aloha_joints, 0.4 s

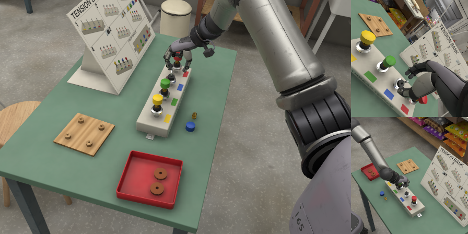R joints 146 42 -72 91 82 -49 -115, 259 -614 132, 0 0 -100, 94 -34 0, 33, tips 13 16 104, 20 62 105, 5 62 105, -8 34 55. Torso joints 775. Base. Camera 399 200 724, -13 -70 -70, -99 9 10
[2.542, 0.737, -1.257, 1.580, 1.435, -0.863, -2.005, 0.41, 0.013, 0.016, 0.104, 0.020, 0.062, 0.105, 0.005, 0.062, 0.105, -0.008, 0.034, 0.055, 0.775, 0.000, 0.000, 0.000]

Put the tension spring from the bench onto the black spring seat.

[2.651, 0.750, -1.292, 1.917, 1.656, -0.802, -2.440, 0.41, 0.013, 0.016, 0.104, 0.020, 0.062, 0.105, 0.005, 0.063, 0.105, -0.008, 0.034, 0.055, 0.775, 0.000, 0.000, 0.000]
